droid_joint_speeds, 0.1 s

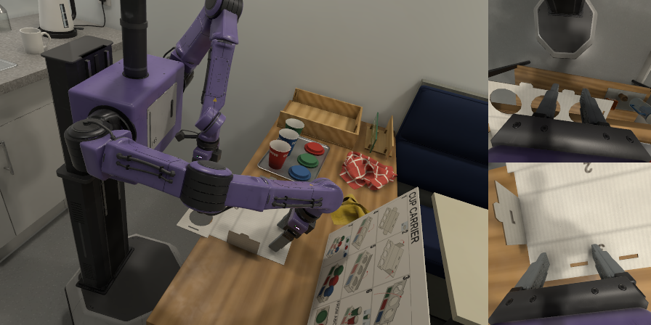R joints 97 17 64 63 91 106 -168, 537 -104 18, -37 5 -93, 13 99 0, 82. L joints 154 -1 48 138 -28 -35 81, 254 41 43, -3 1 -100, 13 99 0, 42. Torso joints 667. Base. Camera 473 -804 739, -9 81 -58, 96 22 15

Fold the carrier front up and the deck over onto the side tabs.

[0.00, 0.00, 0.00, -0.01, 0.00, 0.00, -0.01, 0.13, 0.00, -0.01, 0.00, -0.01, 0.01, -0.01, 0.00, 0.55, 0.000, 0.000, 0.000, 0.00]
